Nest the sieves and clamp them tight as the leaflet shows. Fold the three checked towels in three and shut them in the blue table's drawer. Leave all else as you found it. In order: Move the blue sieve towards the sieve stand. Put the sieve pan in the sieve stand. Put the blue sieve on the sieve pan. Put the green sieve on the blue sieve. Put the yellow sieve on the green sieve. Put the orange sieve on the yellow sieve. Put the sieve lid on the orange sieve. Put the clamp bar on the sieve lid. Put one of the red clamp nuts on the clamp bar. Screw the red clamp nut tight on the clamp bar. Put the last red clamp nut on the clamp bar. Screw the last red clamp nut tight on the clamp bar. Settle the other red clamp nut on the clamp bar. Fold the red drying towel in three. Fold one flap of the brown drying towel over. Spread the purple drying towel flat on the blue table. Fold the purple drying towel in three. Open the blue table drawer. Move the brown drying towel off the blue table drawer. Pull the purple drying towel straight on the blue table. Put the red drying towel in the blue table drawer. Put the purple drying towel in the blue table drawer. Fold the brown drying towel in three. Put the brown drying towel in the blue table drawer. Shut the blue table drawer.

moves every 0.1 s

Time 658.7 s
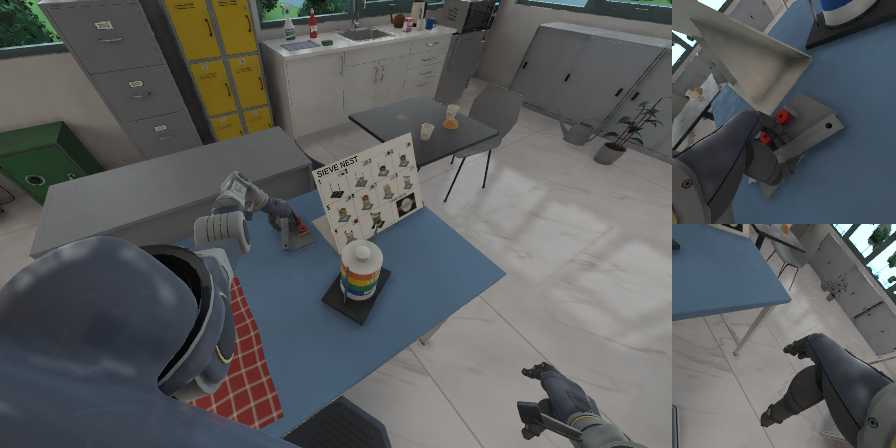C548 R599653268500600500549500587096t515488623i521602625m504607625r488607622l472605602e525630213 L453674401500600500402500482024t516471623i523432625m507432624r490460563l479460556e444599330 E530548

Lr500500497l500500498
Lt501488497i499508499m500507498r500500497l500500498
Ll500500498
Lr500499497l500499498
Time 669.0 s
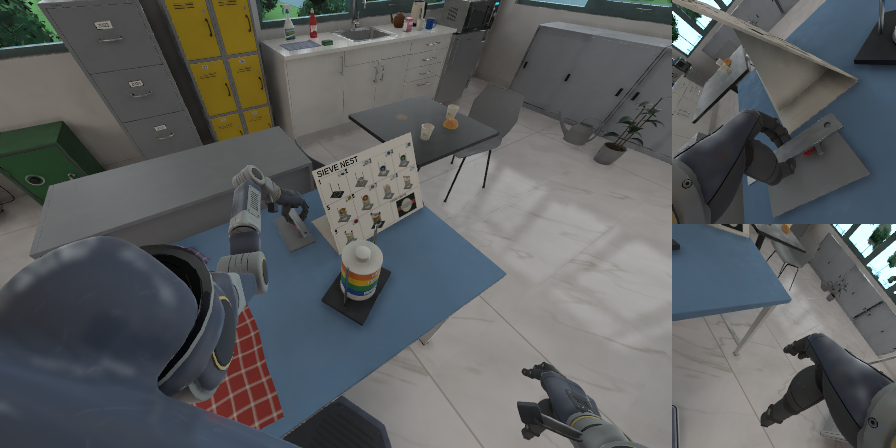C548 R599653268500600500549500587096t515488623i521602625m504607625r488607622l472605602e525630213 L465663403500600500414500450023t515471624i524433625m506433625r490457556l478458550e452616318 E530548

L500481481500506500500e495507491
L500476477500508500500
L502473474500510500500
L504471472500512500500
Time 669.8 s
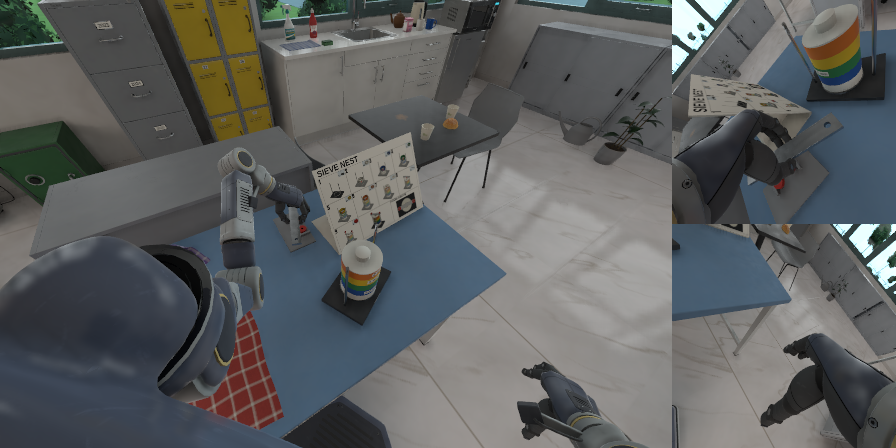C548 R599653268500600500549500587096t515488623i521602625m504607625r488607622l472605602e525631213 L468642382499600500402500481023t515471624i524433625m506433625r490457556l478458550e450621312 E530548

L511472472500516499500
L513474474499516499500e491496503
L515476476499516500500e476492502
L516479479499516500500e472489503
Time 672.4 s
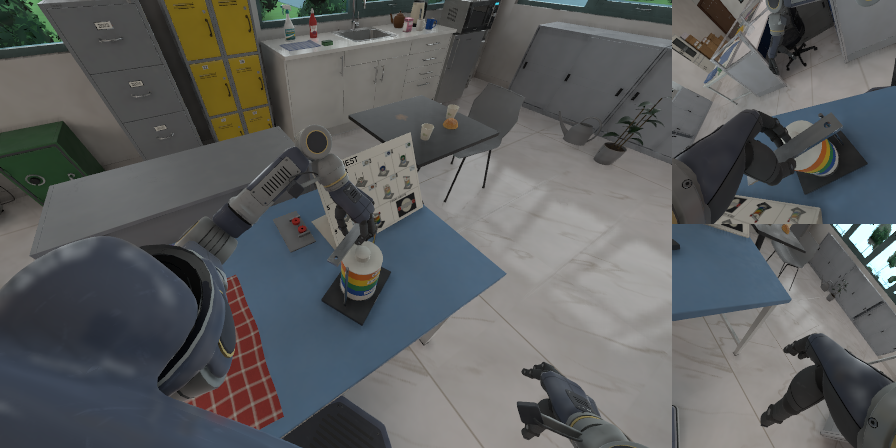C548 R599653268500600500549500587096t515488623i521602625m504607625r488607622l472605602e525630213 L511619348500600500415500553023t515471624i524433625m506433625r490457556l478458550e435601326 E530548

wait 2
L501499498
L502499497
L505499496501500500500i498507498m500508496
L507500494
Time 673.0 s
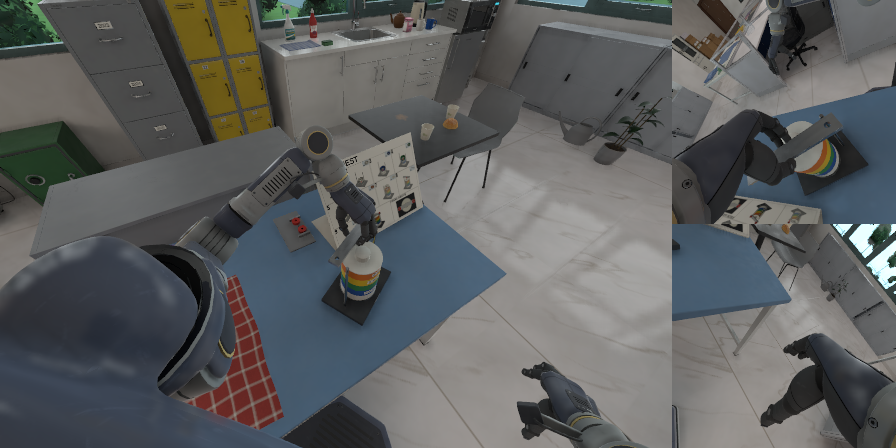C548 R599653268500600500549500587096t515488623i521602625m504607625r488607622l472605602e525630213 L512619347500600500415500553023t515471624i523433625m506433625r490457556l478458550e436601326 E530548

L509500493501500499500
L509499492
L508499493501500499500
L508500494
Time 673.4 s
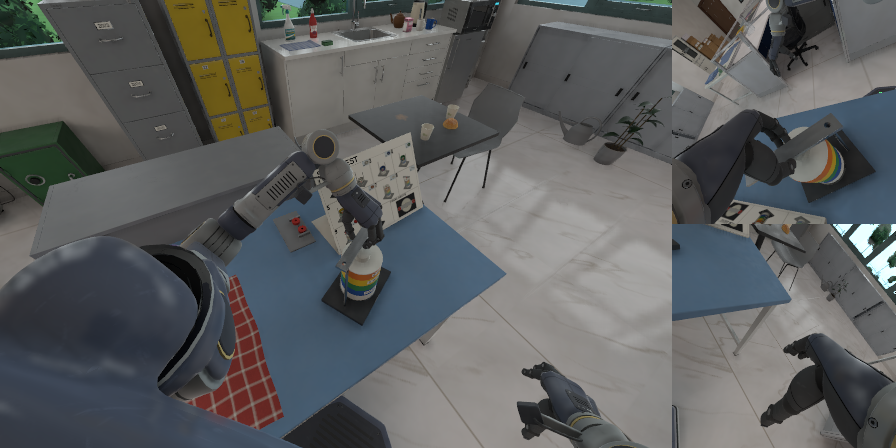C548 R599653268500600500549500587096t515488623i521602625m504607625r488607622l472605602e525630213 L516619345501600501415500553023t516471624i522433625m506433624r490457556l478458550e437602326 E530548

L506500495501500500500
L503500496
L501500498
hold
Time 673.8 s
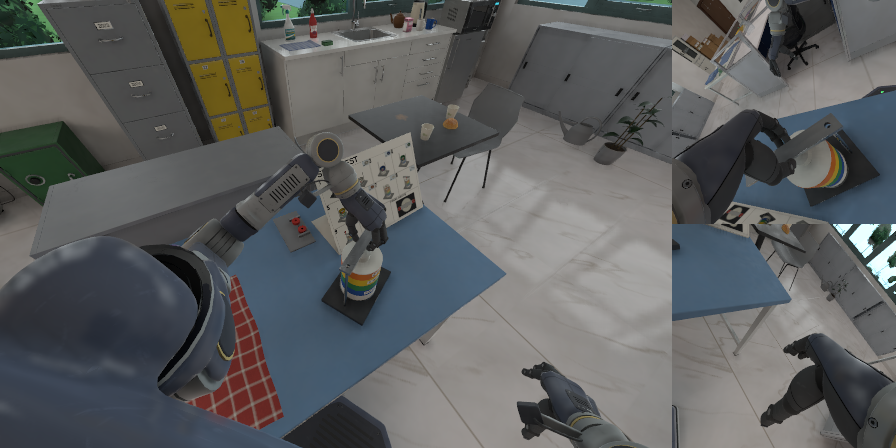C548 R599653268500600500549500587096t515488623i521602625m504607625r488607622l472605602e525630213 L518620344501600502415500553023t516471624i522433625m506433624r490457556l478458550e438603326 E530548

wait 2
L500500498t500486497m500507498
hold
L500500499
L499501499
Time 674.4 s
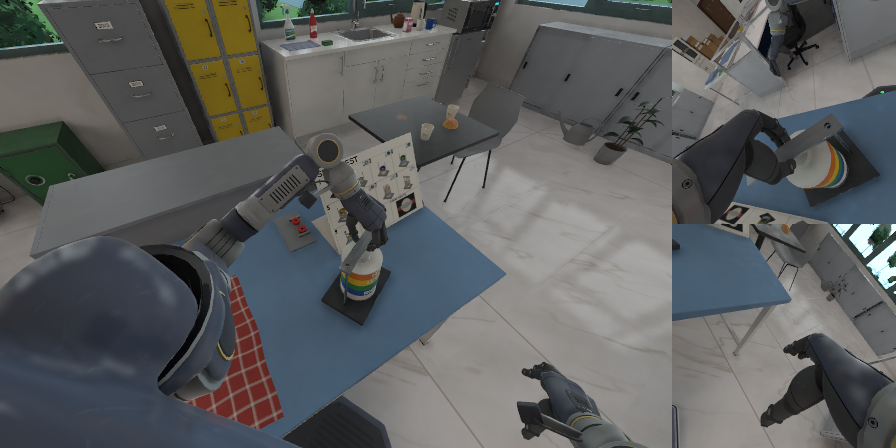C548 R599653268500600500549500587096t515488623i521602625m504607625r488607622l472605602e525630213 L518620344501600502415500553023t515471624i522433625m506433625r490457556l478458550e438603326 E530548

hold
L500501499
L500502499
L500502498
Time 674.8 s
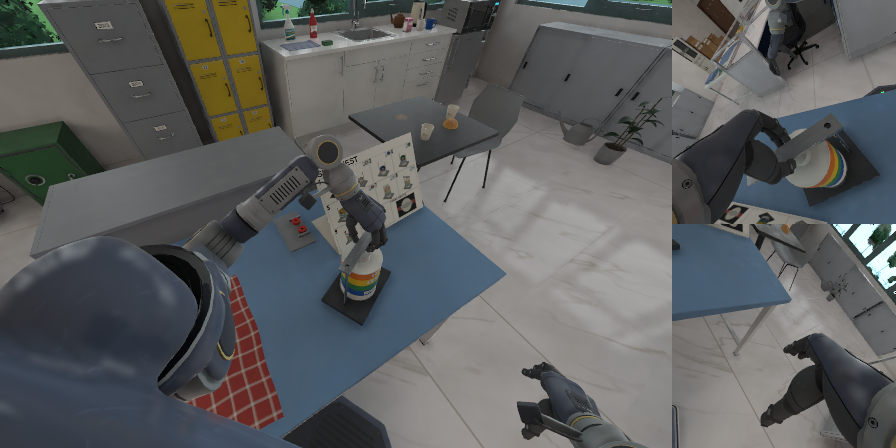C548 R599653268500600500549500587096t515488623i521602625m504607625r488607622l472605602e525630213 L518621344501600502415500553023t515471624i522433625m506433625r490457556l478458550e438603325 E530548

L500501499
L500500499
hold
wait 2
L500500499t500485495
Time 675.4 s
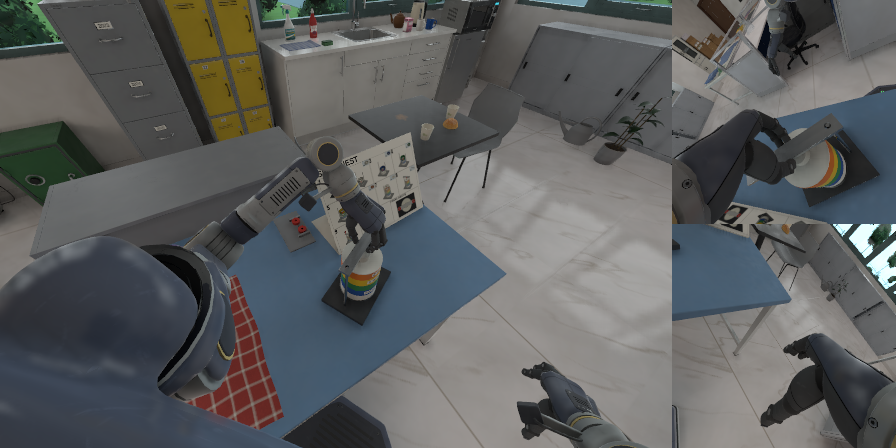C548 R599653268500600500549500587096t515488623i521602625m504607625r488607622l472605602e525630213 L518622344501600502415500553023t515471624i522433625m506433625r490457556l478458550e438604325 E530548

L500501499
L500502499
hold
L500501498499500500500
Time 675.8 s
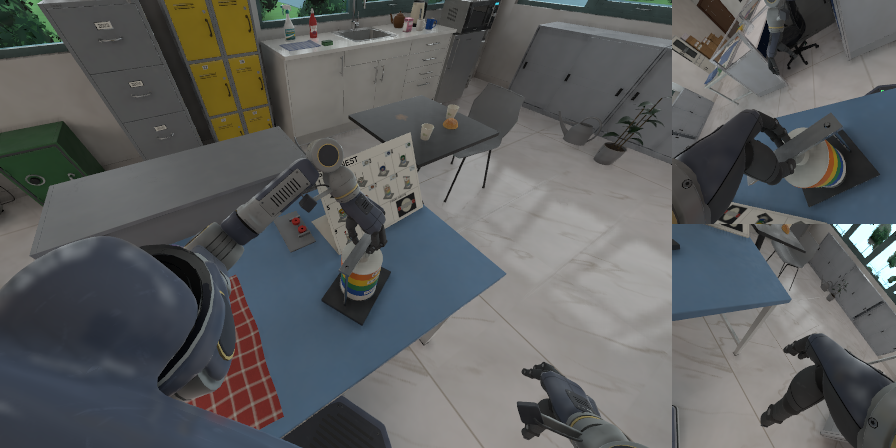C548 R599653268500600500549500587096t515488623i521602625m504607625r488607622l472605602e525630213 L518623344501600502415500553023t515471624i522433625m506433625r490457556l478458550e438604325 E530548

L500501498
hold
L500500499
hold
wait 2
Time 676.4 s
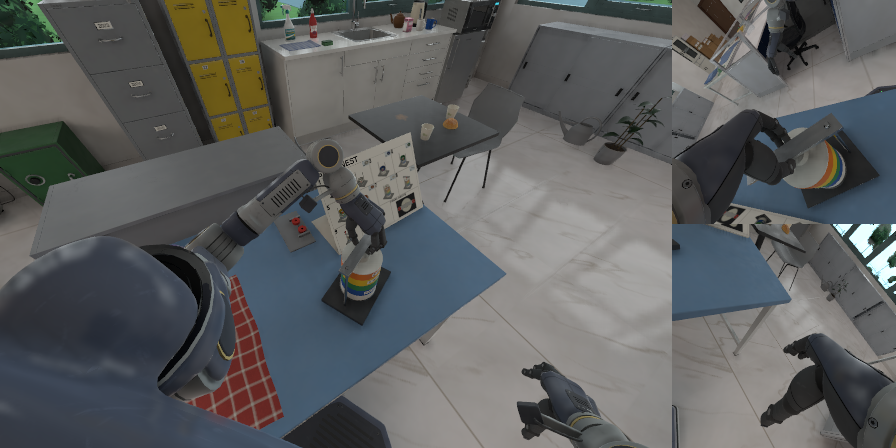C548 R599653268500600500549500587096t515488623i521602625m504607625r488607622l472605602e525630213 L518623344501600501415500553023t515471624i522433625m506433625r490457556l478458550e438605324 E530548

hold
hold
L500501499
L500502499
L500502499
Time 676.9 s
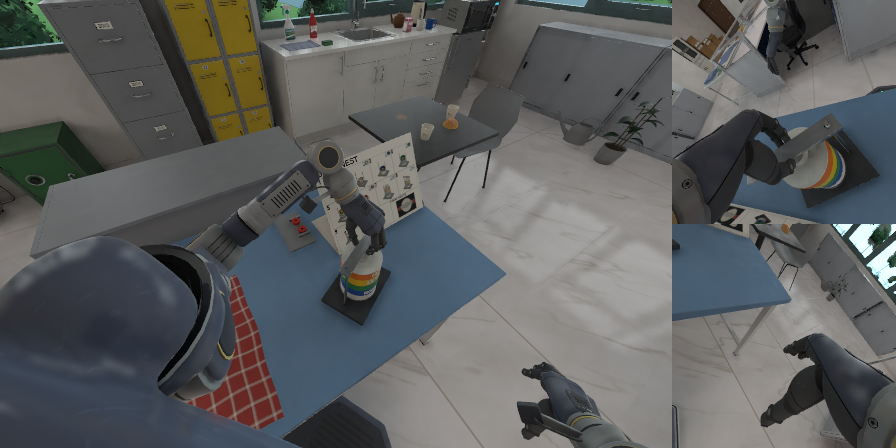C548 R599653268500600500549500587096t515488623i521602625m504607625r488607622l472605602e525630213 L518624344501600501415501553023t515471624i522433625m506433625r490457556l478458550e438605324 E530548

L500502499
L500503499
L500502499
L500501499
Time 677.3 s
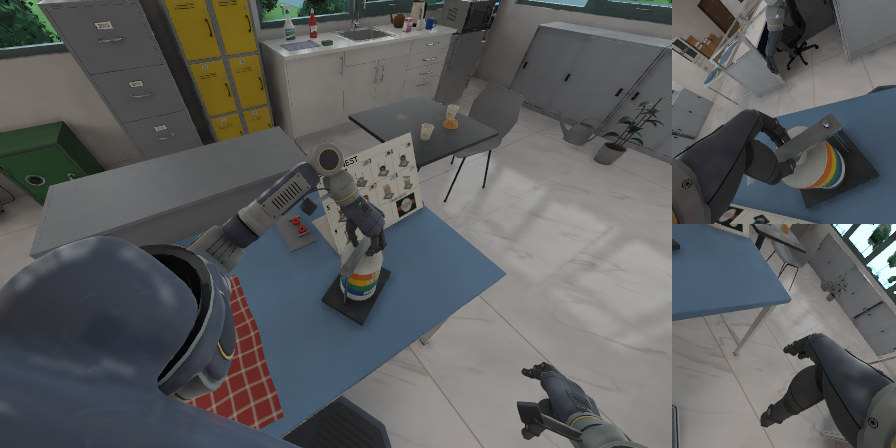C548 R599653268500600500549500587096t515488623i521602625m504607625r488607622l472605602e525630213 L518625344501600501415501553023t515471624i522433625m506433625r490457556l478458550e438606324 E530548

hold
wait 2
Lt501485496i500507499
hold
Lt501493498i500503499m500504499
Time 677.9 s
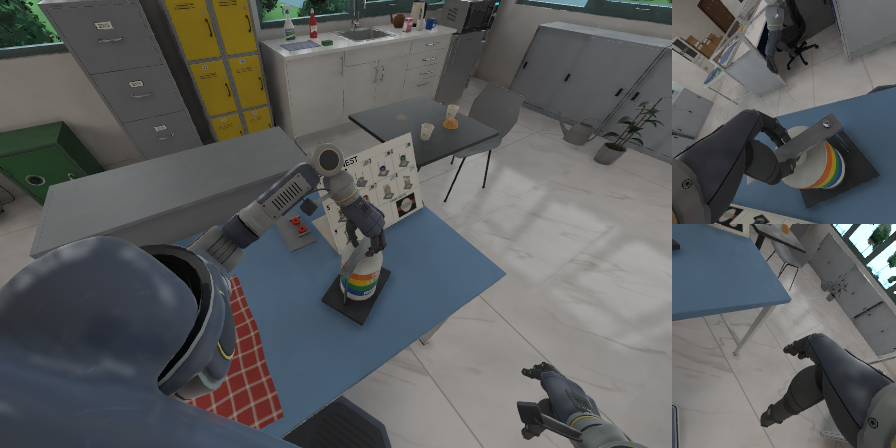C548 R599653268500600500549500587096t515488623i521602625m504607625r488607622l472605602e525630213 L518626344501600501415501553023t515471624i523433625m506433625r490457556l478458550e438606324 E530548

Lt499500500i499500500m500501500
Lt500501500i499499500m500499500
L500500498t500502500i500498500m500498500
Lt500502500i500497500m500497500
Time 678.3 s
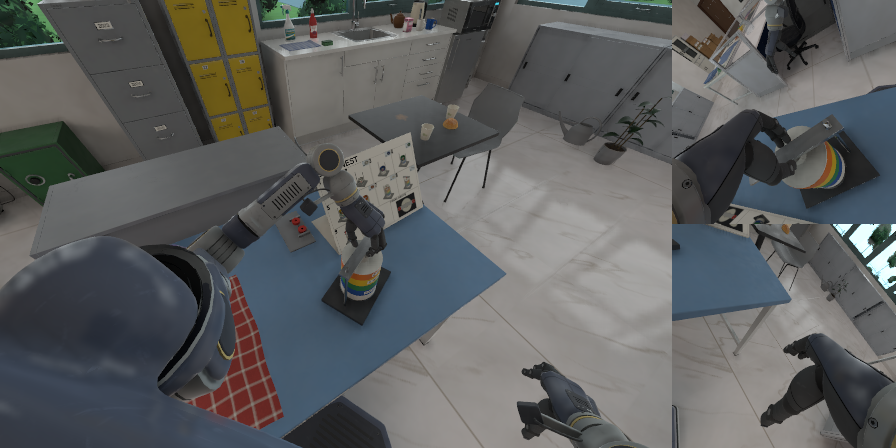C548 R599653268500600500549500587096t515488623i521602625m504607625r488607622l472605602e525630213 L518626344501600501415501553027t515473624i522431625m506431625r490457556l478458550e438606323 E530548

hold
L500499499t500503500i500500499r500501502l500501501
Lt500503500i501500500r500502504l500501503
Lt500506500i501496500m500496500r500503505l501502506
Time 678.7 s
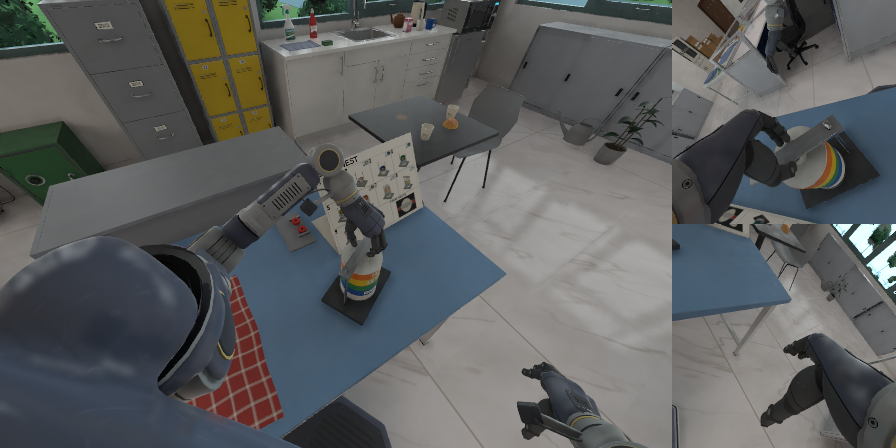C548 R599653268500600500549500587096t515488623i521602625m504607625r488607622l472605602e525630213 L518626344501600501415501553032t515476624i523430625m506429625r490458558l478459552e438606323 E530548

L500498499r500501506l500501504
L500495499t500506500i500495500m500495500l500500502e498494504
L500491499r500500504l500500502e499493505
L499487498i500498500r500500502
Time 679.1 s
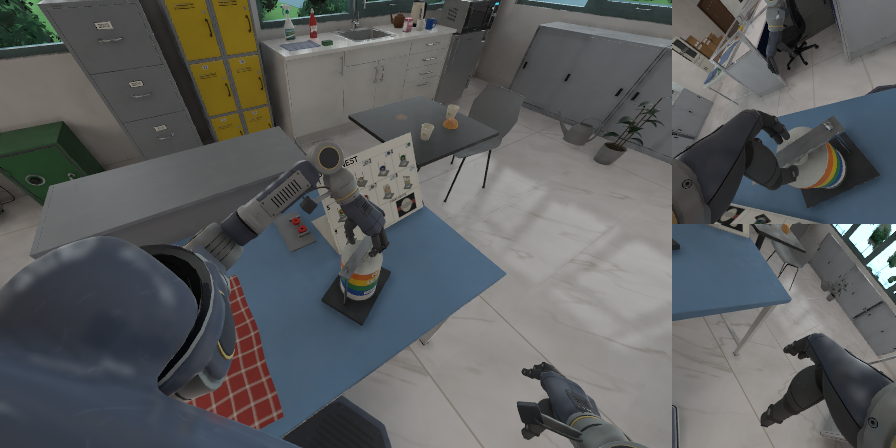C548 R599653268500600500549500587096t515488623i521602625m504607625r488607622l472605602e525630213 L518624344501600501415500553043t515482624i523424625m507424625r490459563l478460556e437604325 E530548

L500484498r500500502
L500483499l501500502
L500483499
L500486499
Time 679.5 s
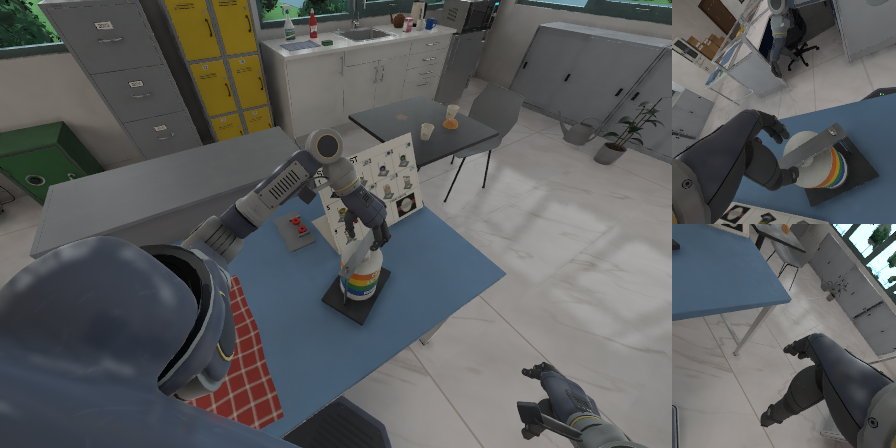C548 R599653268500600500549500587096t515488623i521602625m504607625r488607622l472605602e525630213 L518617344501600501415500553045t515483624i523423625m507423625r490459566l479460559e438601327 E530548

L500491499l500501501
L500495498
hold
hold
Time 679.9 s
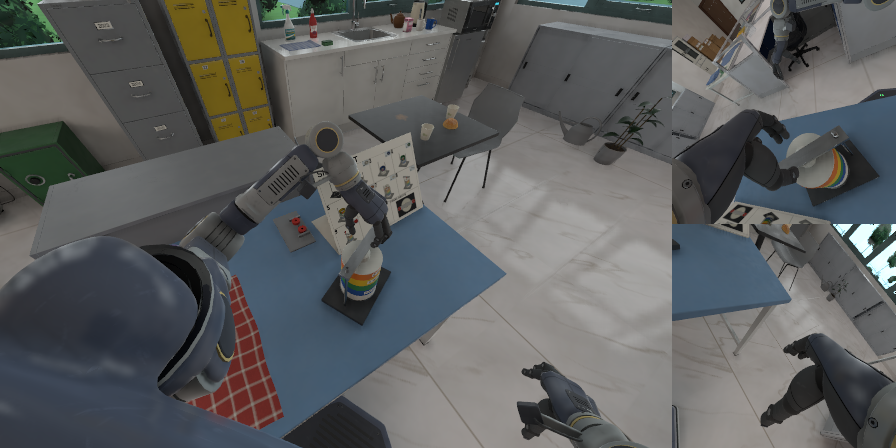C548 R599653268500600500549500587096t515488623i521602625m504607625r488607622l472605602e525630213 L518614344501600501415500553045t515483624i523423625m507423625r490459566l478461560e438600328 E530548

hold
L495500502
L489500505
L479500511
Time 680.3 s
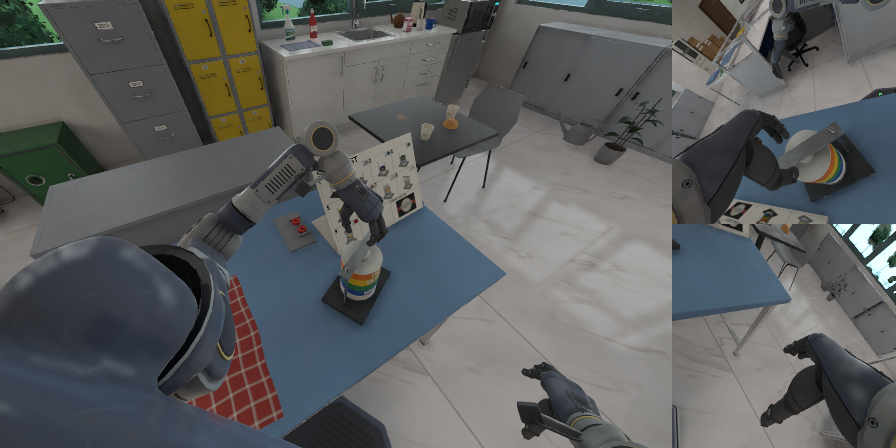C548 R599653268500600500549500587096t515488623i521602625m504607625r488607622l472605602e525630213 L514615345501600501415500553045t515483624i523423625m507423625r490459566l478461560e437600327 E530548

L470500516e484496495
L463501520500499501500e480493495
L460503522e475488495
L462506522500497500500e476489493
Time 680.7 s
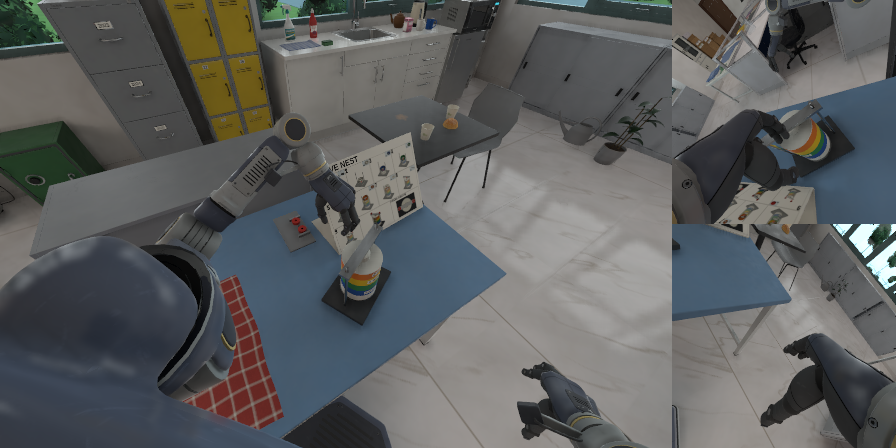C548 R599653268500600500549500587096t515488623i521602625m504607625r488607622l472605602e525630213 L498616355501600501415500552045t515483624i523423625m507423625r490459566l478461560e429597325 E530548

L467507522500493500500
L474511519500490501500
L479514517500487501500
L483517516500485500500
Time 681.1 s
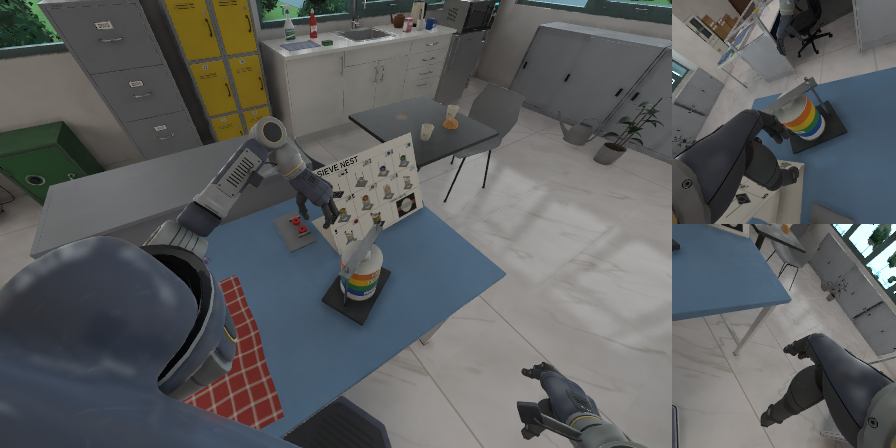C548 R599653268500600500549500587096t515488623i521602625m504607625r488607622l472605602e525630213 L487622364500600500407500537045t515483624i523423625m507423625r490459566l478461560e423598320 E530548

L486518516501483500500
L487519515500483501500
L486519515500483501500e494507489
L486519515500483500500
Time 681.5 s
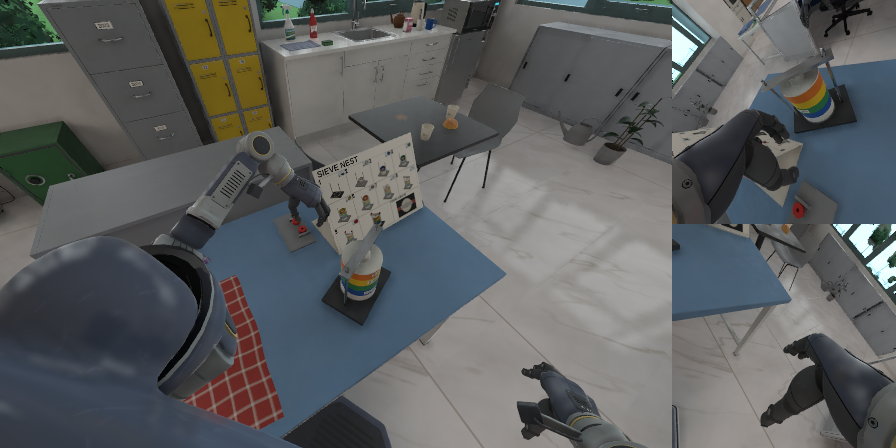C548 R599653268500600500549500587096t515488623i521602625m504607625r488607622l472605602e525630213 L482629370500600500401500515045t515483624i523423625m507423625r490459566l478461560e420602315 E530548

L487518515501483500500
L487518515501483500500e502513490
L487518516500483500500
L487520517500483500500
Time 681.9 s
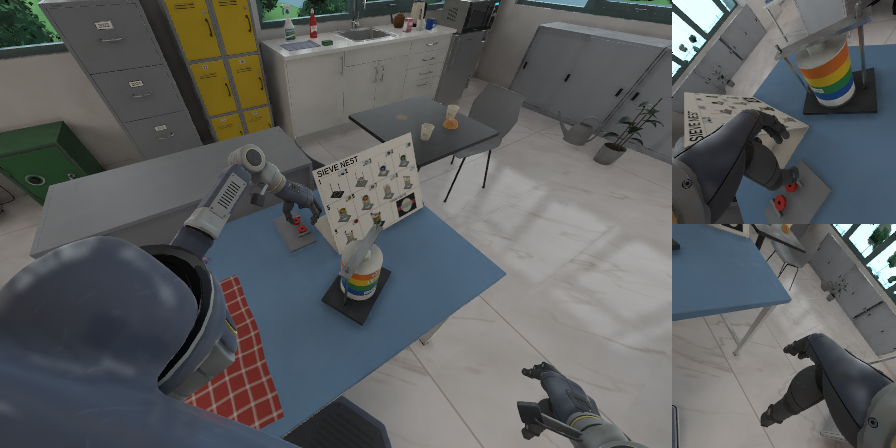C548 R599653268500600500549500587096t515488623i521602625m504607625r488607622l472605602e525631213 L476638378500600500401500489045t515483624i523423625m507423625r490459566l478461560e420607311 E530548

L488521519500483501500
L491523522501483501500
L493524525501483500500
L495526526501484500500
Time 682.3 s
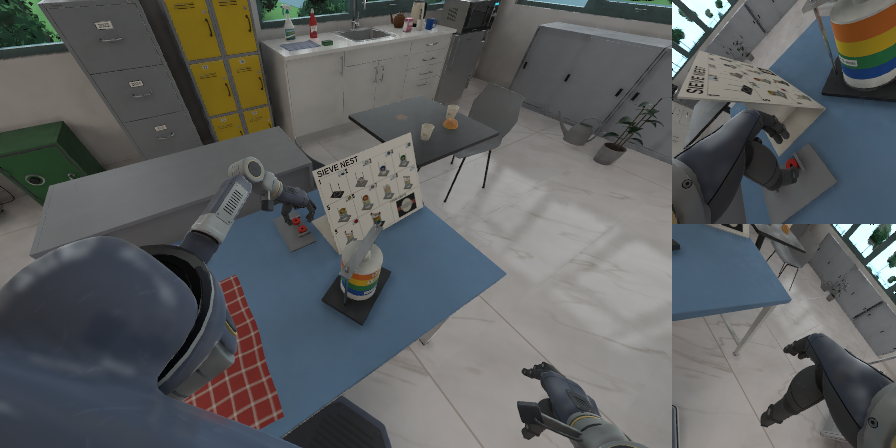C548 R599653268500600500549500587096t515488623i521602625m504607625r488607622l472605602e525631213 L471649389500600500408500461045t515483624i523423625m507423625r490459566l478461560e423610310 E530548

L497527526501486500500
L498526522501489500500
L498524516501492501500
L499521511501495501500
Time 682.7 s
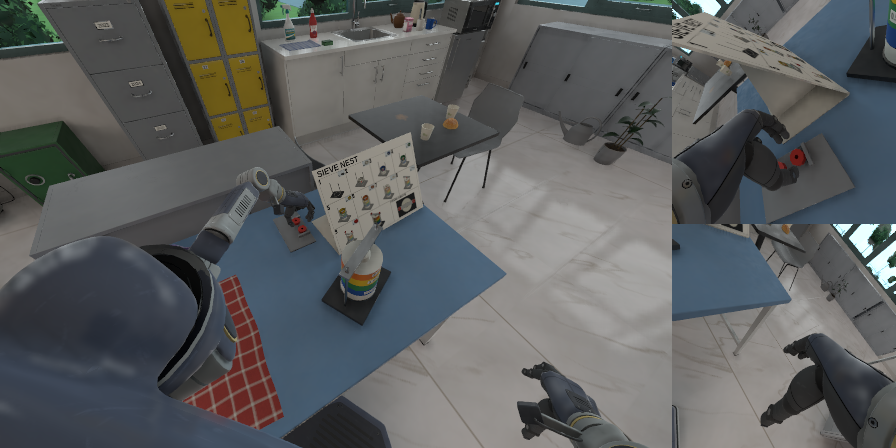C548 R599653268500600500549500587096t515488623i521602625m504607625r488607622l472605602e525630213 L470661398499600500415499448045t515483624i523423625m507423625r490459566l478461560e427611312 E530548

L500517506501497500500
L501511503
L501506501
hold
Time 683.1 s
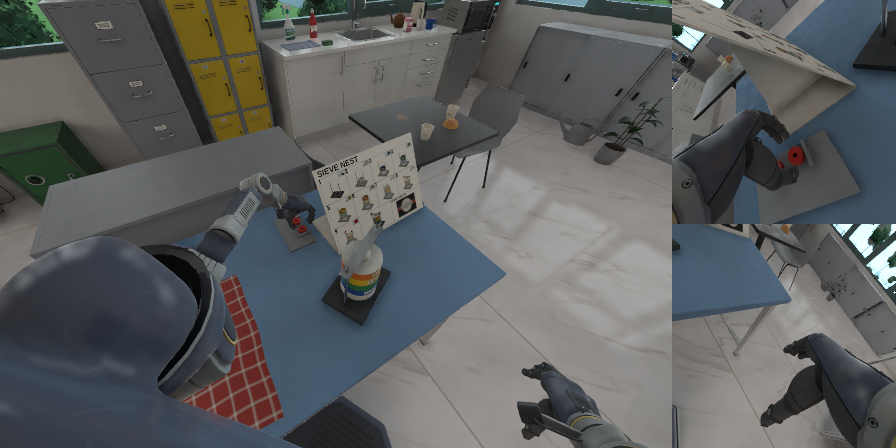C548 R599653268500600500549500587096t515488623i521602625m504607625r488607622l472605602e525630213 L470666400499600500416500446045t515483624i523423625m507423625r490459566l478461560e430611313 E530548

hold
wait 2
L500500498
L500501498t500499500m500501500
L500504498i500501500e499498502
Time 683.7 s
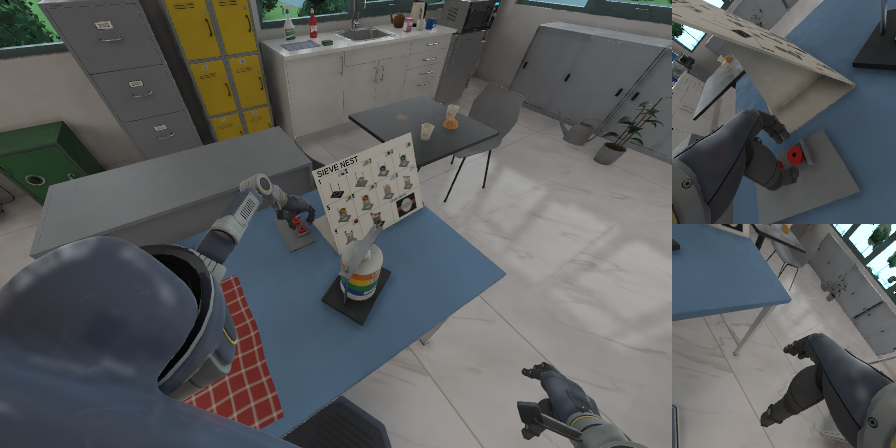C548 R599653268500600500549500587096t515488623i521602625m504607625r488607622l472605602e525630213 L470666400499600500416500446045t515483624i523423625m507423625r490459566l478461560e430612313 E530548

L500506498i500499500
L500506498500500500500t501495500i500502500m500502499l500500499
L500507498t501500500i500499500m500501500l501500500
L500507499t500496500i500502500m500502500l501500500
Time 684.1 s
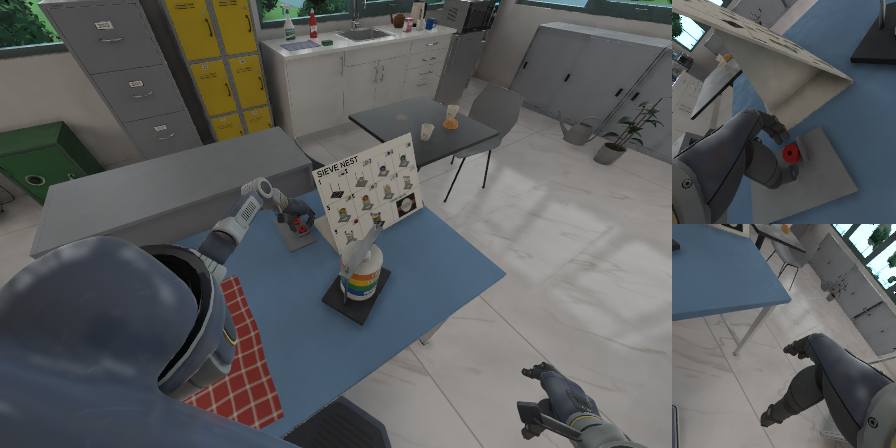C548 R599653268500600500549500587096t515488623i521602625m504607625r488607622l472605602e525630213 L469670400499600500416500446042t515481624i523424625m506425625r490459566l479461559e430612313 E530548

L500507499t500501500i500501500m500499500
L501506498m500499500
L501504498500500499500t500502500
L500502499
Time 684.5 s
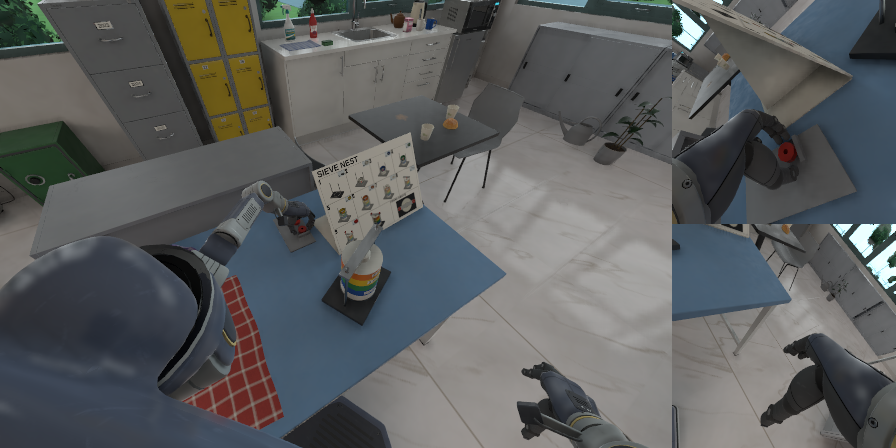C548 R599653268500600500549500587096t515488623i521602625m504607625r488607622l472605602e525630213 L470673399500600500416500446042t515481624i523425625m506424625r490459566l479461559e431612313 E530548

L500501499500500500500
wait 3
Lt500497500m500501500
Lt500493499i500503500m500503499r500500498l500500498
Lt500499500i500500501m500501500r500501500l499500500
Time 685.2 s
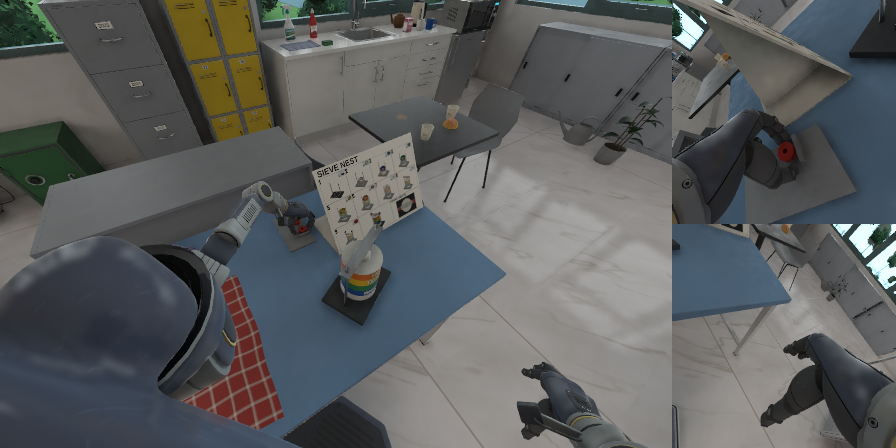C548 R599653268500600500549500587096t515488623i521602625m504607625r488607622l472605602e525630213 L469673399500600500416500446038t515479624i523426625m506426625r490459565l479461559e431612313 E530548

Lt500494499i500503500m500503500r500500499l500500499
Lt500502501i500501500m500501501r500500501l500500501
Lt500496500i500503500m500502500
Lt500500501i500503500m500503500
Lt500495499m500503499
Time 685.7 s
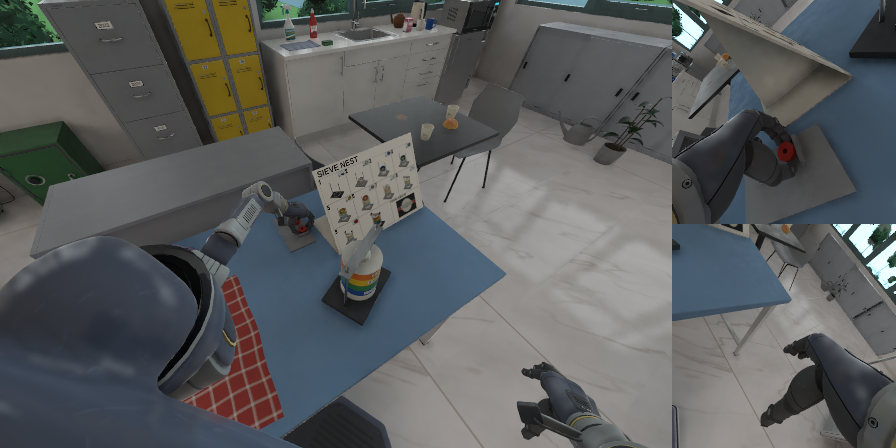C548 R599653268500600500549500587096t515488623i521602625m504607625r488607622l472605602e525630213 L469673399500600500416500446032t515475624i523429625m506429625r490460566l479461559e431612313 E530548

Lt500501500m500502500
hold
Lt500499500i500501500
Lt501490498i500505499m500504499r500500498l500500499
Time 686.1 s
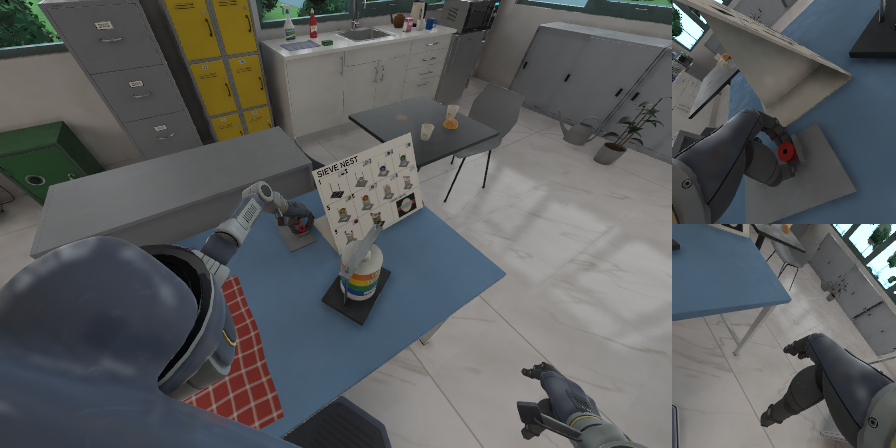C548 R599653268500600500549500587096t515488623i521602625m504607625r488607622l472605602e525630213 L469673399500600500416500446029t515475624i523431625m506431625r490460566l478461559e431612313 E530548

Lt500498500i500502500m500502500r500500501l501500500
Lt500496499i500502499m500503499r499500500
Lt501489497i499506498m500506498r500499498l500499498
Lt501483495i499508498m499508497r500500497l500500497
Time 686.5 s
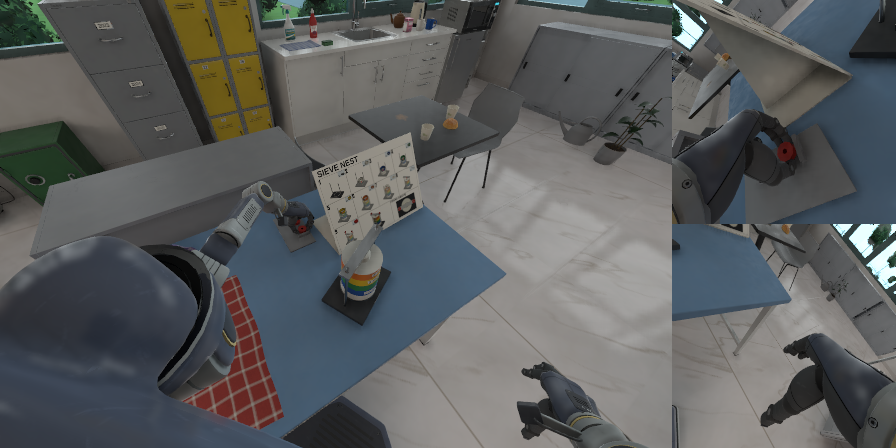C548 R599653268500600500549500587096t515488623i521602625m504607625r488607622l472605602e525630213 L469673399500600500416500446025t515472624i523433625m507432625r490459564l479461558e431612313 E530548

Lt501483495r500500497l501500497
Lt501483495i499509498m500509497r500500497l501499498
Lr500500497l501499498
Lr500500497l500500498
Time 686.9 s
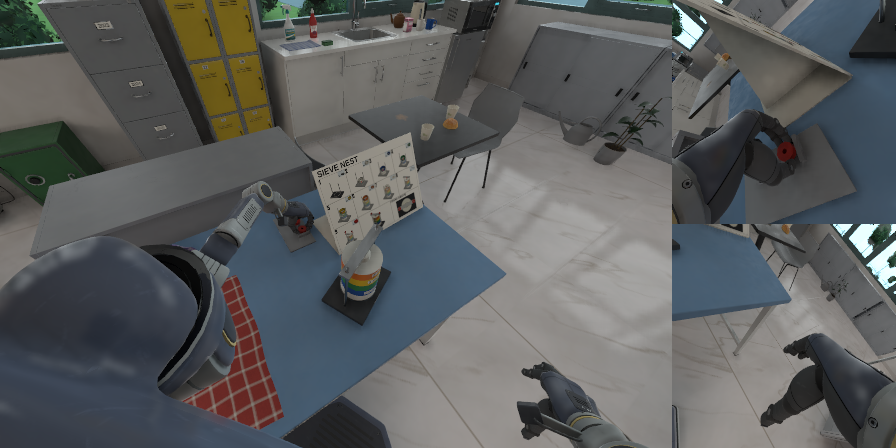C548 R599653268500600500549500587096t515488623i521602625m504607625r488607622l472605602e525630213 L469673399500600500416500446024t515472623i523433625m507432625r490460561l479460555e431612313 E530548

Lr500500497l500500498
hold
Lt502483495m499509497r500499498l500499498
hold
hold
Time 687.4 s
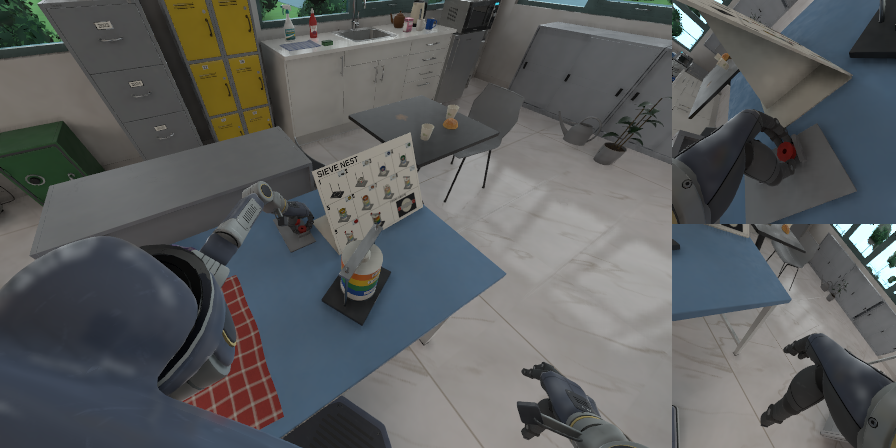C548 R599653268500600500549500587096t515488623i521602625m504607625r488607622l472605602e525630213 L469673399500600500416500446024t515472623i523433625m506432625r490459558l479459552e431612313 E530548

L501498499r500499499l500499499
L501496499
L500492499
L500489498r499499499
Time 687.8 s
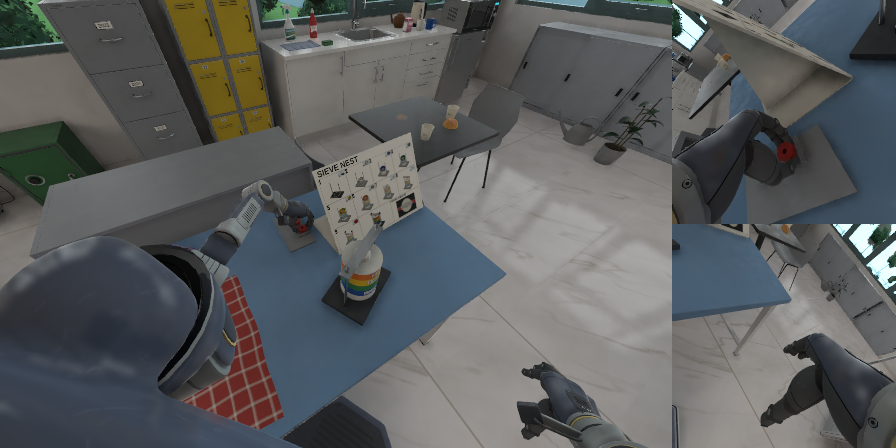C548 R599653268500600500549500587096t515488623i521602625m504607625r488607622l472605602e525630213 L470672399500600500416500446024t515472624i523433625m506432625r490458557l478458551e431612313 E530548

L500487497
L500484495500499500500
L500480491500497500500
L501477485500495500500
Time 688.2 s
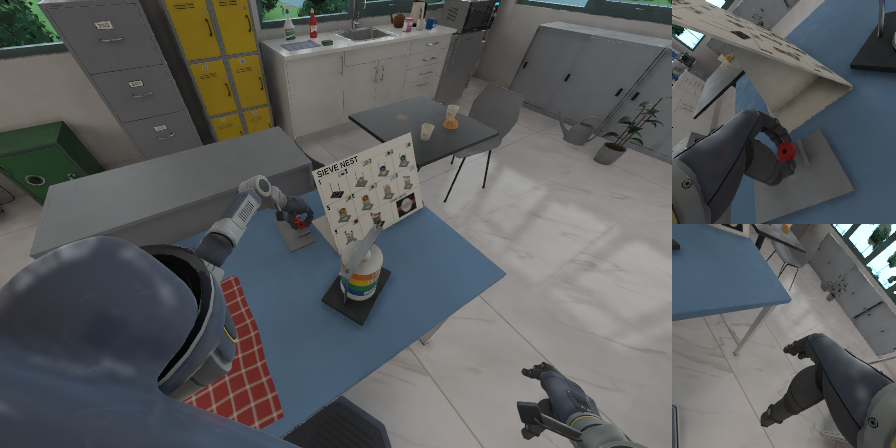C548 R599653268500600500549500587096t515488623i521602625m504607625r488607622l472605602e525630213 L470665398500600500417500445024t515472624i523433625m506432625r490457556l478458551e428613311 E530548

L501472478500493500500e486507480
L501468473500491500500
L503466470499489500500
L505466470499488500500
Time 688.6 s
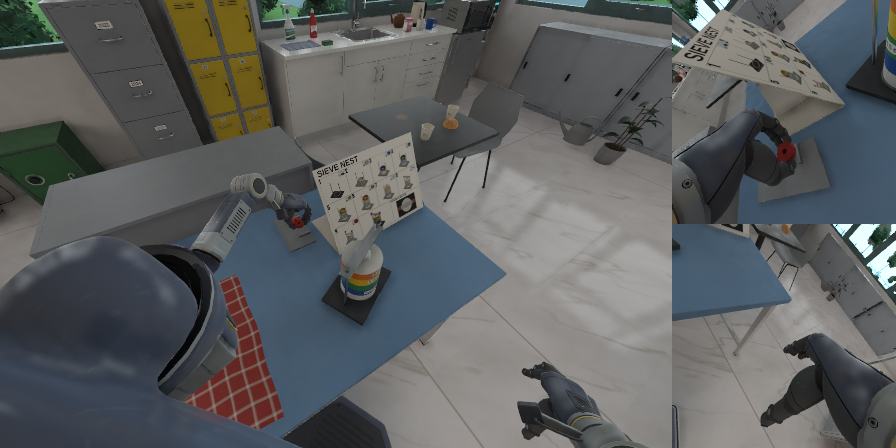C548 R599653268500600500549500587096t515488623i521602625m504607625r488607622l472605602e525631213 L470652387500600500425500434024t515472624i523433625m506432625r490457556l478458551e423616301 E530548

L509467473500487500500
L513469478500485500500
L516470482499484500500
L518472485499484500500e502498506
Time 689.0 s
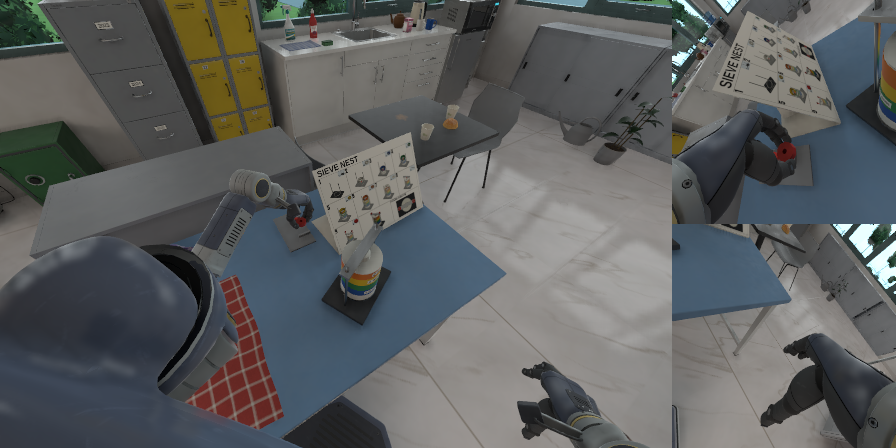C548 R599653268500600500549500587096t515488623i521602625m504607625r488607622l472605602e525631214 L475639378500600500441500419024t515472624i523433625m506432625r490457556l478458551e424619296 E530548

L519472486500484500500
L520472486500484500500
L520473487500484500500
L520473487500483500500
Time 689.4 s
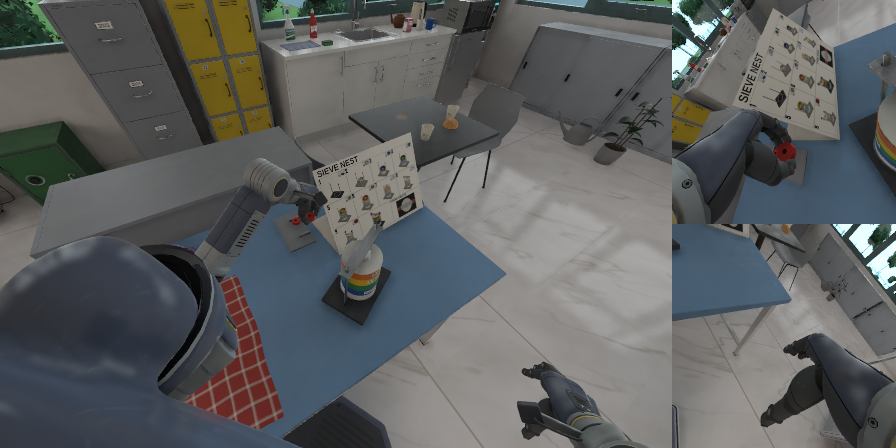C548 R599653268500600500549500587096t515488623i521602625m504607625r488607622l472605602e525631213 L482628373500600500460500408024t515472624i523433625m506432625r490457556l478458551e426618302 E530548

L520473487500483500500
L521475487500483500500
L523478488499484500500
L525482489499484500500e522484531
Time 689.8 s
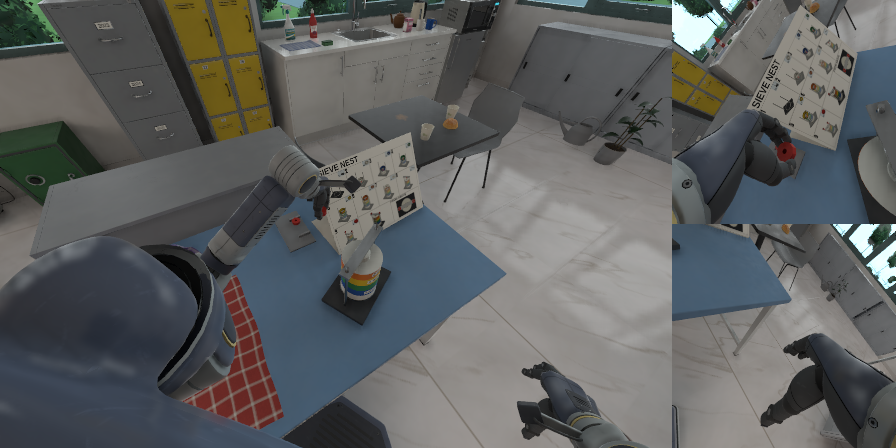C548 R599653268500600500549500587096t515488623i521602625m504607625r488607622l472605602e525631213 L492616367500600500487500401024t515472624i523433625m506432625r490457556l478458551e433613314 E530548

L528487490500483500500e527485529
L530492491500483500500e532487525
L533495492500484500500e527477528
L534497493500484500500e515454537
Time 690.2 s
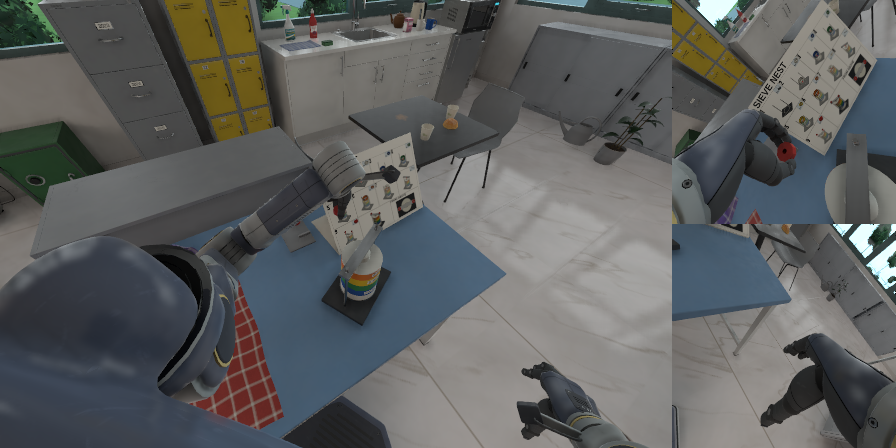C548 R599653268500600500549500587096t515488623i521602625m504607625r488607622l472605602e525630213 L505613363500600500512500401024t515472624i523433625m506432625r490457556l478458551e445605326 E530548

L533499494500484500500e513437540
L532499494500483500500e521437533
L531498494500484499500e529446523
L529498494500485499500e533459514
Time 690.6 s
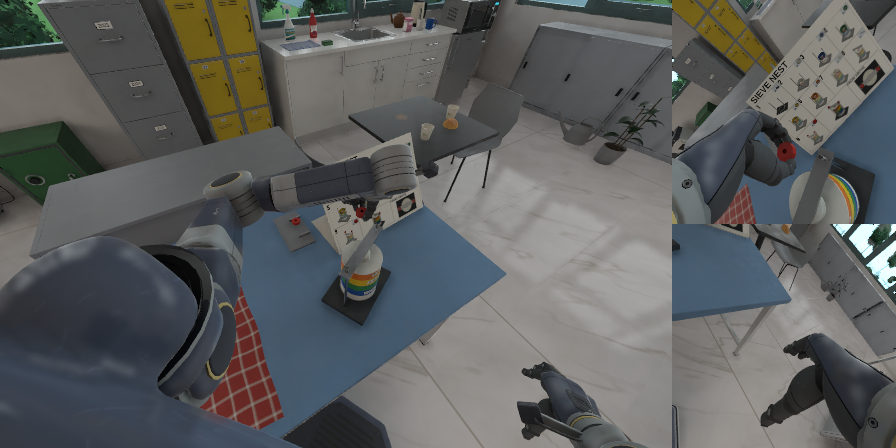C548 R599653268500600500549500587096t515488623i521602625m504607625r488607622l472605602e525630213 L520612361499600500536500407024t515472624i523433625m506432625r490457556l478458551e454580340 E530548

L525500494500487499500e532473507
L519500495500490500500e527482503
L512501497500494500500e518490501
L506501498500497499500e510495500
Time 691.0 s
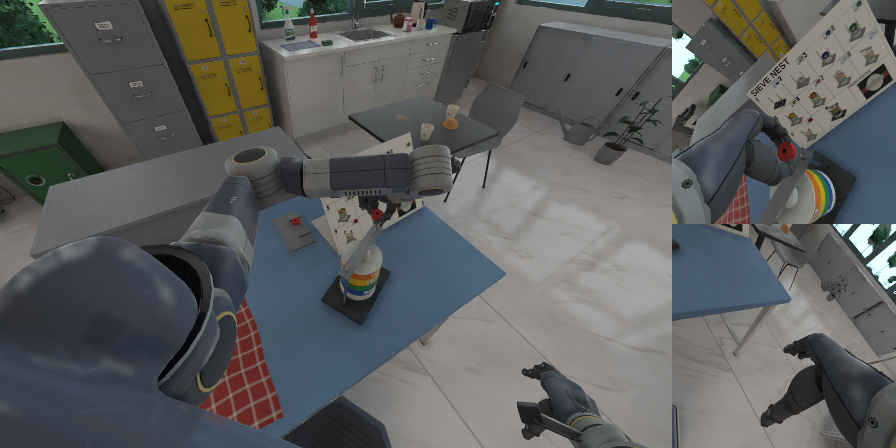C548 R599653268500600500549500587096t515488623i521602625m504607625r488607622l472605602e524630213 L528612360499600500549500413024t515472624i523433625m506432625r490457556l478458551e465571343 E530548

L502500498e504497500
hold
L499499499500500500500
hold
L500500500
